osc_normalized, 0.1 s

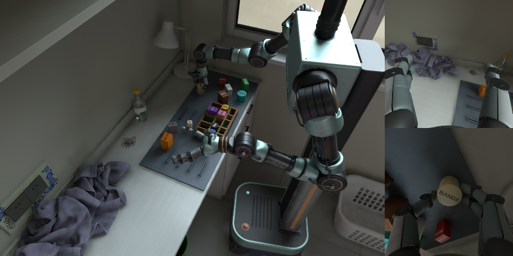R 517 -439 62, 0 0 -100, 71 -70 0, 40, tips 0 -29 146, 12 29 147, -12 28 147. L 481 247 354, 98 0 -19, 0 -100 0, 126, tips 0 75 145, 12 -74 147, -12 -74 147. Base. Camera 302 916 1210, 13 -66 -74, -98 -18 -1

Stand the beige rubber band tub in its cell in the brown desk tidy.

[-0.028, 0.038, 0.043, 0.000, 0.000, 0.000, 0.61, 0.000, 0.000, 0.000, 0.000, 0.000, 0.000, 0.000, 0.000, 0.000, 0.000, 0.000, 0.000, 0.000, 0.000, 0.000, -1.00, 0.000, 0.000, 0.000, 0.000, 0.000, 0.000, 0.000, 0.000, 0.000, 0.000, 0.000, 0.000]
